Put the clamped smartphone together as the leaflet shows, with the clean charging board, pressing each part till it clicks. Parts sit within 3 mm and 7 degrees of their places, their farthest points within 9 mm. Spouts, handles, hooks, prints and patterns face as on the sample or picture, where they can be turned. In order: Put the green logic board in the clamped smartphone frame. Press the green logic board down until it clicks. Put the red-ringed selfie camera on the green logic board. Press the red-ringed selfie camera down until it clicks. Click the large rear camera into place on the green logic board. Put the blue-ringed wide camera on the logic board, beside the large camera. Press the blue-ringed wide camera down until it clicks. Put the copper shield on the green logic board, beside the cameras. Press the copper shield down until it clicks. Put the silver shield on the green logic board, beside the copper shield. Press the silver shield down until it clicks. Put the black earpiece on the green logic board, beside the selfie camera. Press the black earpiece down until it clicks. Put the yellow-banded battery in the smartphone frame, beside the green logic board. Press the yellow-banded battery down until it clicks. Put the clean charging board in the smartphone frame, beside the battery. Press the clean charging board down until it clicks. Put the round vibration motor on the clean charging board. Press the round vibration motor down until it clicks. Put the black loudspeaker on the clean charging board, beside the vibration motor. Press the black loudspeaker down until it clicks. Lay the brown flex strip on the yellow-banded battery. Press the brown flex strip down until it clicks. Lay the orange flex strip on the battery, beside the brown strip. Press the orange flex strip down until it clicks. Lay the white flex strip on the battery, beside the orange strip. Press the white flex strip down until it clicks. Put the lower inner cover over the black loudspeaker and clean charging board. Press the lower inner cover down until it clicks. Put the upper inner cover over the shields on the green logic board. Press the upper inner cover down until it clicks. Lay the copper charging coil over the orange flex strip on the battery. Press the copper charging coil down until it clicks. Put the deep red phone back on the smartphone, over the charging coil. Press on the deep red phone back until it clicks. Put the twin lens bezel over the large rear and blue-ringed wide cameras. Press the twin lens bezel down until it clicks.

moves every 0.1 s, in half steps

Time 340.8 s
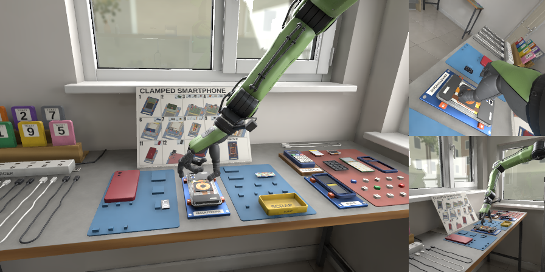C519 R503580402500600500402500483033t560544608i518617613m508567619r489546598e570474416

Rt514563466m500599500r493596521
Rt490549471i507516488m497563477r495585486
Rt486528481i503505495m499512492r499535485
Rt490508496i499495505m499497502r500509493
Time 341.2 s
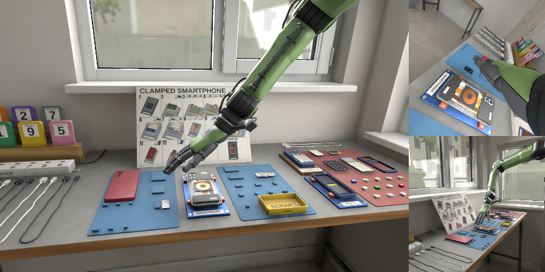C519 R503580402500600500402500483026t561602573i526641599m505647609r483639604e570474416

Rt495490509i492468524m499467517r501484511
Rt491475515i490436529m500420506r503439515
Rt481462511i494425518m501408472r506408485
Rt470456499i499443503m502438454r506425452
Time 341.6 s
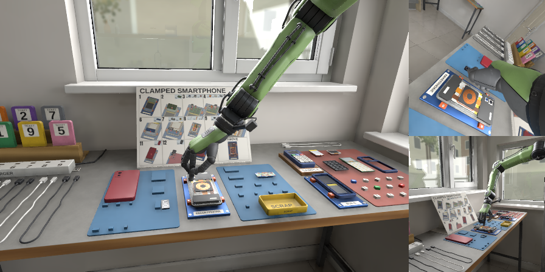C519 R503580402500600500402500483000t544572588i516569629m505553602r488556606e570474416

Rt473466493i501473497m501478465r503466451
Rm501496488
Rt493492498i500497499m501498493r501500492
Rt498497498i500495499m500500494
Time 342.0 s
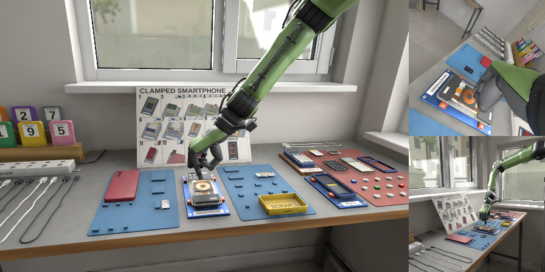C519 R503580402500600500402500483000t522545582i517553626m506543577r490540567e570474416

R500508500m500500496e500508500
R500522500t499499499i500496499e500522500
R500534500e500534500
R500536500e500536500
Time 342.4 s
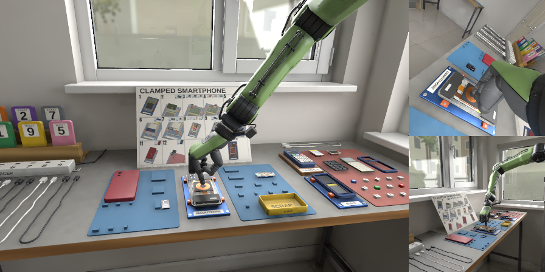C519 R503585402500600500402500483000t521544580i517548625m506544575r490540566e570478416

R500524500e500524500
Re500510500
hold
Ri499505502
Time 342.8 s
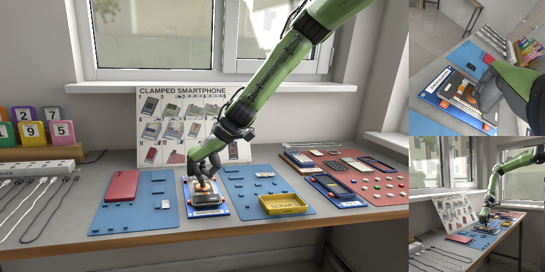C519 R502586402500600500402500482000t521544580i518544623m506544575r490540566e569481416

hold
hold
R507504500
R507494500i499506502e507492498
R506480499i499506502e506478499
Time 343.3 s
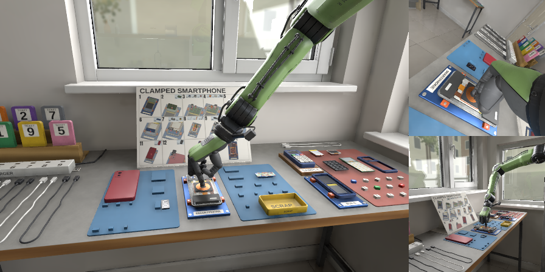C519 R502585402500600500402500483000t521544580i517548625m506544575r490540566e569480416

R503472500e503472500
R501478498i500499500e500478500
Re500492500
hold
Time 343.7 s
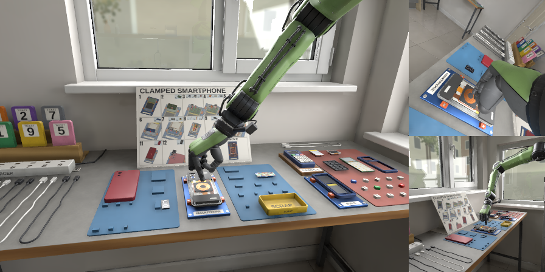C519 R503582402500600500402500483000t521544580i517549625m506544575r490540566e570476416

Ri500499500
hold
R501498498
Rt500501502i500503501
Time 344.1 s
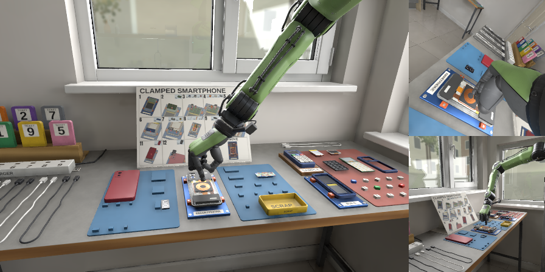C519 R503582402500600500402500483000t521544580i517547624m506544575r490540566e570476416

Rt499498517i499518504m500501511r500499505
Rt497481538i500538504m499509531r499501525
Rt495458540i502544501m498537546r497527550
Rt496449523i505542496m498559536r496555549
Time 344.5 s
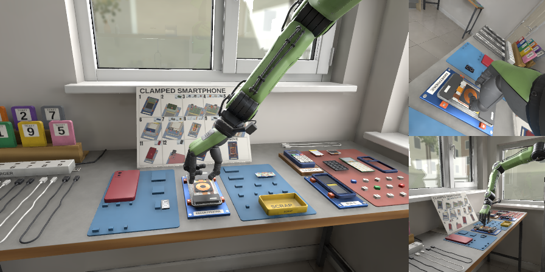C519 R503582402500600500402500483026t518526618i517580629m505555608r489543596e570476416

Ri502526495m499544517r498563526
Rt499481498i502512497m500526502r500536505
Rm500511500r501518497
hold
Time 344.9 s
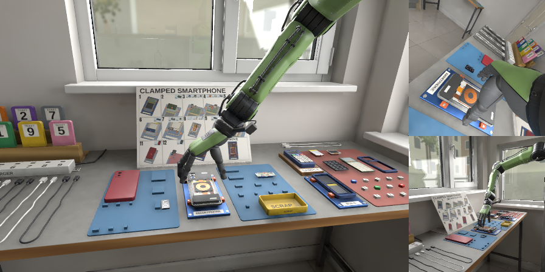C519 R503582402500600500402500483096t515488623i521606624m504604625r487603622e570476416

Rm500503500
R492494501t500505501i500494501m500496499r500495500
R475482504
R455468507t500505501m500495500r500495500
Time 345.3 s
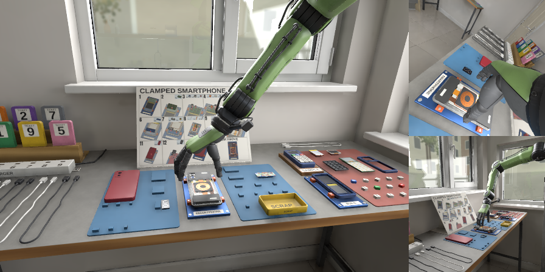C519 R499579403500600500402500483094t515492624i521600625m504602625r488601622e567474416

R438454509
R428446509
R426444510
R424444511
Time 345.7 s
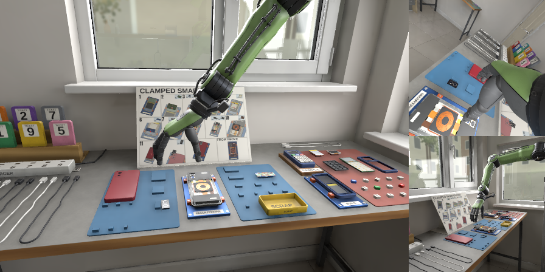C519 R484568405500600500402500483091t515494624i521600625m504600625r488600621e553463417

R424444511
R427444511
R427442511
R427440511
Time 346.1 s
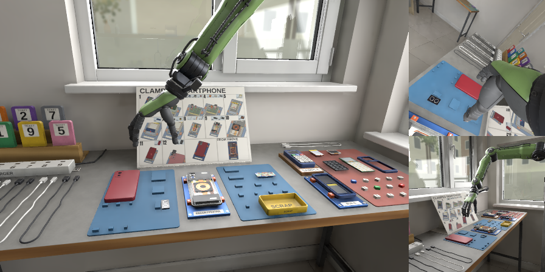C519 R470557407500600500402500483091t515494624i521600625m504600625r488600621e539453413

R430438510
R432438512
R433436510500502500500
R436436510
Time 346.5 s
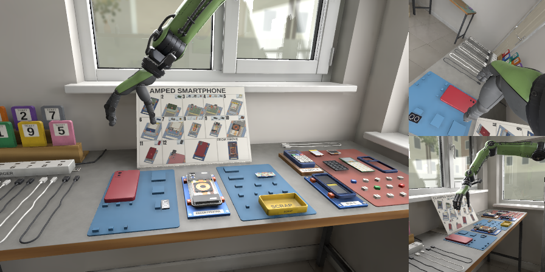C519 R453542410500600500401500483091t515494624i521600625m504600625r488600621e528444408

R442440507
R454448505
R466460505
R479474505
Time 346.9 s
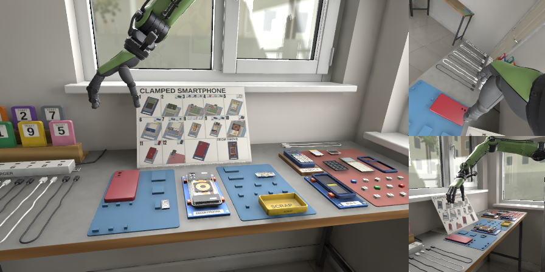C519 R444532411501600500401501483091t515494624i521600625m504600625r488600621e521438403

R492488501
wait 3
R500500500
hold
R500504500
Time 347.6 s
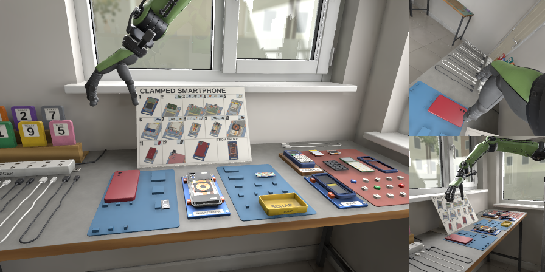C519 R443531411500600500401500483091t515494624i521600625m504600625r488600621e521438402

R500514500e502514501
R500526500e502526501
R500536500e500534500
R500544500e500540500
